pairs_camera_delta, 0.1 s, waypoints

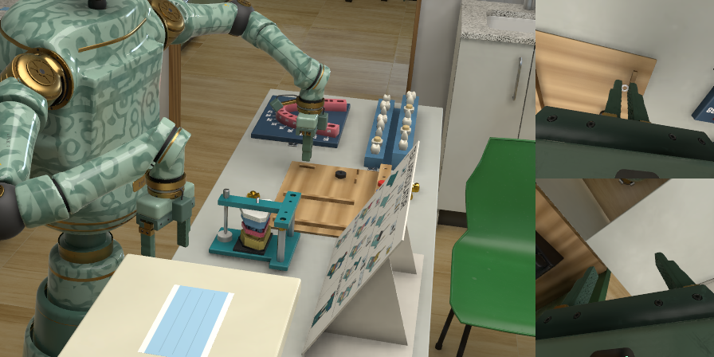R -181 130 1600, -4 90 43, 51 -35 79, 90. L 99 -60 2252, -4 90 43, 20 -42 89, 11. Base. Camera 974, 4 -90 -44

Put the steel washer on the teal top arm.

R: position x=+0 y=+0 z=+0 rotation rx=+0.0 ry=+0.1 rz=-0.2 | L: position x=-35 y=+3 z=-137 rotation rx=+0.5 ry=-0.1 rz=+0.2 grip=-11 | base forward=+0 left=+0 turn_left=+0.0
